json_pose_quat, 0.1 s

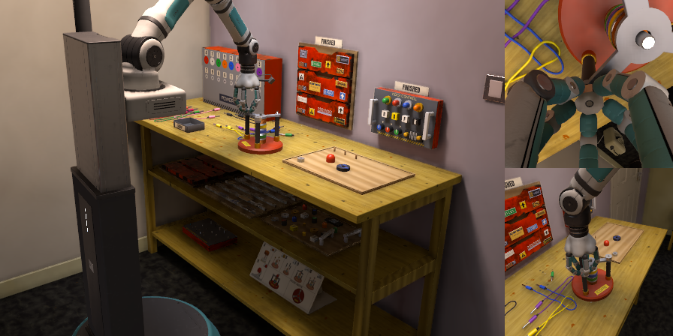R 595 214 157, 0 0 -100, -100 -4 0, 26, tips 0 -20 147, 20 -6 147, 13 18 147, -12 17 147, -20 -7 146. Base. Camera -574 -1649 704, 51 79 -35, 84 -54 1
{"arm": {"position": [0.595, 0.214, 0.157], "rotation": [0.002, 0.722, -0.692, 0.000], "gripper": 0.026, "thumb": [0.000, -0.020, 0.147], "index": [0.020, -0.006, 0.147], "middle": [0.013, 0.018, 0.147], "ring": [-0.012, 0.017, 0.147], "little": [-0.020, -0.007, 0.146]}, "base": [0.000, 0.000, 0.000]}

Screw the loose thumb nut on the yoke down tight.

{"arm": {"position": [0.594, 0.214, 0.156], "rotation": [0.002, 0.575, -0.818, 0.001], "gripper": 0.025, "thumb": [0.000, -0.021, 0.146], "index": [0.020, -0.007, 0.146], "middle": [0.011, 0.016, 0.147], "ring": [-0.012, 0.017, 0.146], "little": [-0.016, -0.005, 0.146]}}
